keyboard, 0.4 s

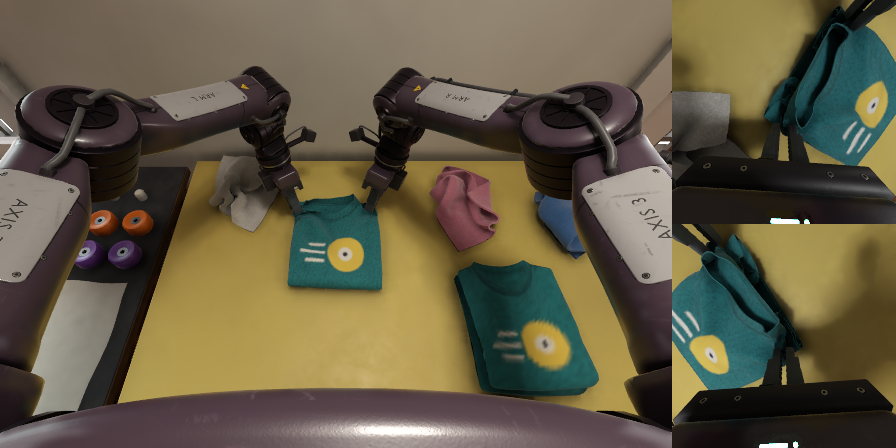R 83 603 454, -22 96 -19, 47 27 84, 6. L -97 602 452, 21 96 -19, 47 -27 -84, 11. Base. Head 0 56. Camera 1418, 0 83 55, 100 0 0

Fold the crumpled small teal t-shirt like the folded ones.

R> d3 w7 z12 L> a4 f1 w7 z5
